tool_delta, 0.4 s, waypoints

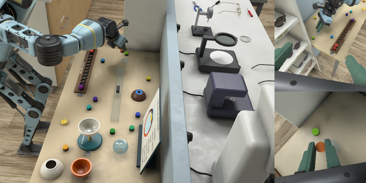R -16 845 1257, 36 82 44, 77 1 -64, 19. L -213 580 1514, 46 58 -67, -89 27 -37, 110. Base. Camera 1781, 5 67 74, 100 -7 0

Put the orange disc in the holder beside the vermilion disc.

R440411465523499467492 L500500500500500500500 B500500500
